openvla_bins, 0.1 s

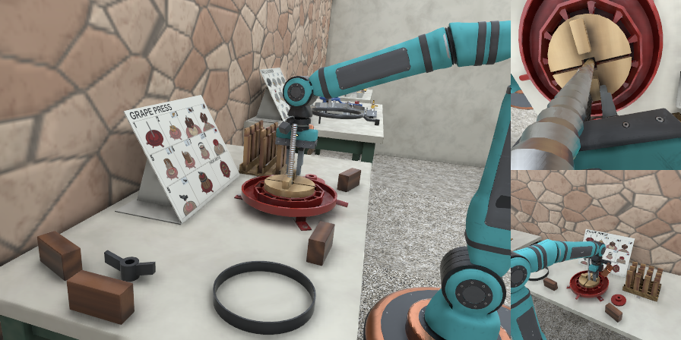R 111 0 1100, -6 96 26, -95 -14 27, 17. Base. Camera 418, 5 -95 -30

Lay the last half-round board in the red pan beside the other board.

128 128 128 128 128 128 75 128 128 128
